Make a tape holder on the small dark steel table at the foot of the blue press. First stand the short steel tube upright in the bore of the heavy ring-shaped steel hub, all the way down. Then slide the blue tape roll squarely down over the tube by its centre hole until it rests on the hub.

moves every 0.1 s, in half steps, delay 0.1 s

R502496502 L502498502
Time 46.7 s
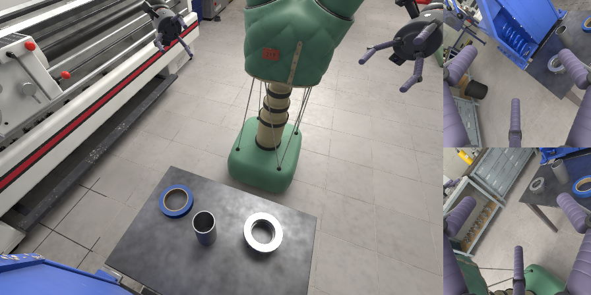C551 R466576417544518412410512458102e453481490 L584557346426520435440526576102e645463411

R502500502 L502500502
R502506500e498510498 L502506500e500510498
R502518500e498522498 L502516500e500522498
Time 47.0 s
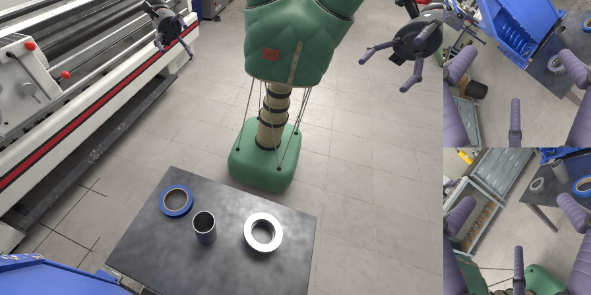C551 R466576417544518412410512458102e453481490 L584557346426520435440526576102e645463411

R502528500e500534498 L502528500e500534500
R502540500e500544498 L502540502e498546502
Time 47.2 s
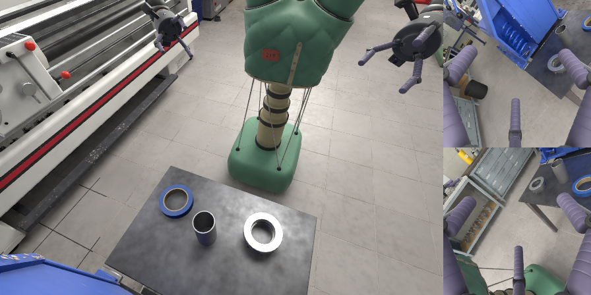C551 R466578417544518412410512458102e453482490 L584558346426520435440526576102e645464411

R502550502e497554497 L502550502e499554494
R502556502e495558497 L502556502e501558488
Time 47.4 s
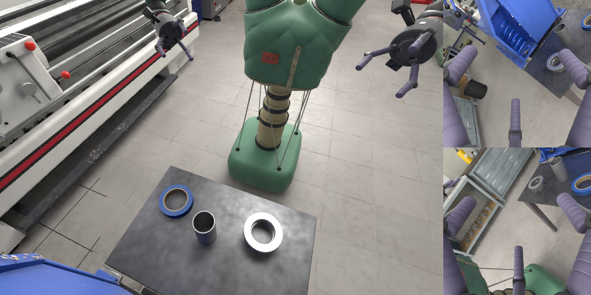C551 R466580417544518412410512458102e453485490 L584561346426520435440526576102e645468411

R502552502e494554499 L502552500e503554488
R502550500e498554500 L502552502e501554494
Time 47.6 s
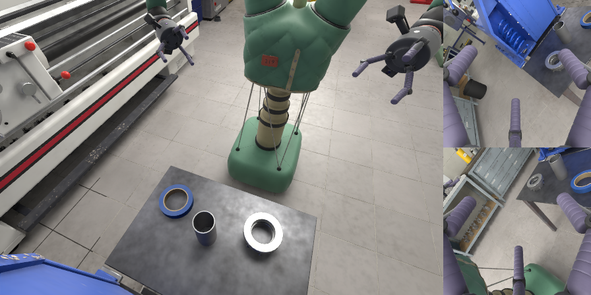C551 R465585417544518412410512458102e453490489 L584566346426520435441526576102e645472410

R502552502e500556500 L502552502e500556498
R502556502e500560498 L502558502e500562498
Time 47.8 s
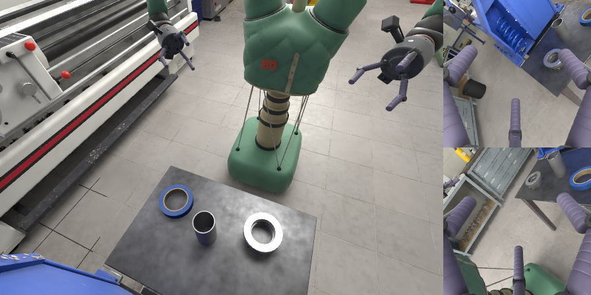C551 R466590417544518412410512458102e452495489 L584571346426520435441526576102e646476410

R502556502e498562498 L502558500e500562498
R500556500e498562498 L502558500e500562500
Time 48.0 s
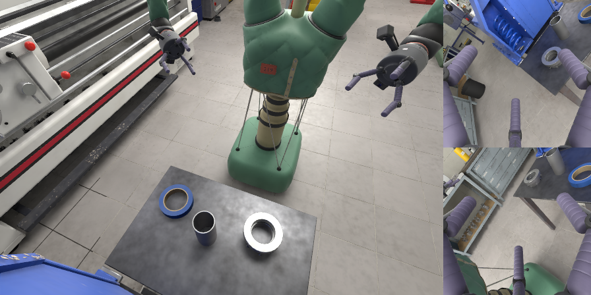C551 R466595417544518412410512458102e452499489 L584575346426520435441526576102e646481410

R502556500e500560498 L502556502e500560500
R502556500e500562498 L502556502e500560500
